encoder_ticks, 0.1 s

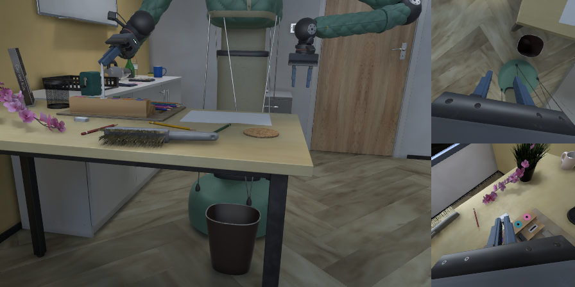R joints 9 36 -26 113 -8 -77 64, 743 -360 919, 69 -37 -62, -48 -88 -2, 6. L joints 8 64 -53 134 41 -82 63, 383 292 842, 0 0 -100, 0 -100 0, 46. Torso joints 858. Base. Camera 1739 190 958, -95 -17 -27, -18 98 2
2154,2459,1753,3338,1954,1167,2778,6,2141,2776,1448,3578,2516,1118,2761,46,858,0,0,2048

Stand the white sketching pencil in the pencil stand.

2137,2453,1751,3325,1921,1201,2798,0,2141,2776,1448,3578,2516,1118,2760,46,858,0,0,2048
